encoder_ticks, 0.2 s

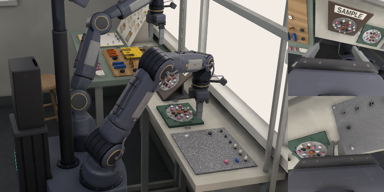R joints -21 33 4 80 -21 76 50, 500 -79 63, 0 0 -100, -31 -95 0, 10. L joints -2 24 -3 42 -21 112 -9, 491 351 259, 0 0 -100, 0 -100 0, 110. Torso joints 378. Base. Camera -297 -1476 857, 34 85 -41, 93 -37 1
1804,2421,2089,2963,1807,2914,2613,10,2030,2318,2016,2524,1814,3326,1943,110,378,0,0,2048

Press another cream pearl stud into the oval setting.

1741,2444,2098,2967,1814,2910,2686,0,2030,2318,2016,2524,1815,3326,1942,110,378,0,0,2048
